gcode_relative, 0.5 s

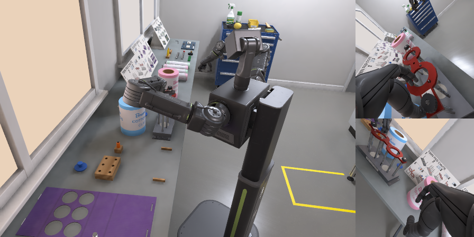R 503 -480 1046, 0 0 -100, 77 64 0, 20, tips 14 16 91, 14 61 91, 5 36 62, -9 33 56, -18 33 50. L 494 -6 996, 0 0 -100, -57 82 0, 51, tips 6 -5 104, 20 -68 105, 5 -69 105, -8 -34 55, -18 -33 50. Base. Camera -306 982 1735, 48 -69 -55, -80 -60 5

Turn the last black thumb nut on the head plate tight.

T1 G91 G1 X-0.1 Y-0.9 Z-0.4 A0.0 B0.0 C0.0 S20.4
T2 G91 G1 X-16.3 Y12.4 Z16.2 A0.1 B0.0 C13.6 S40.9
T2 M100 (thumb) -0.5 2.4 0.1
T2 M100 (index) -0.5 2.1 0.0
T2 M100 (middle) 0.0 2.1 0.0
